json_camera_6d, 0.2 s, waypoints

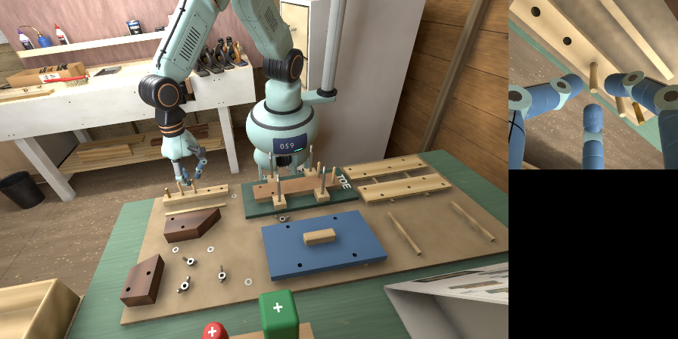R -187 22 705, 11 79 61, -92 32 -25, 22, tips 0 -19 147, 17 10 146, -17 9 147. Base. Camera 522, -11 -79 -61
{"arm": {"position": [-0.187, 0.022, 0.705], "rotation": [0.387, 0.529, -0.755, -0.915, 0.319, -0.246], "gripper": 0.022, "thumb": [0.000, -0.019, 0.147], "index": [0.017, 0.010, 0.146], "middle": [-0.017, 0.009, 0.147]}, "base": [0.000, 0.000, 0.000]}

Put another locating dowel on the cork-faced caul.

{"arm": {"position": [-0.185, 0.032, 0.713], "rotation": [0.387, 0.528, -0.756, -0.915, 0.319, -0.246], "gripper": 0.022, "thumb": [0.000, -0.019, 0.147], "index": [0.017, 0.010, 0.146], "middle": [-0.017, 0.009, 0.147]}, "base": [0.000, 0.000, 0.000]}
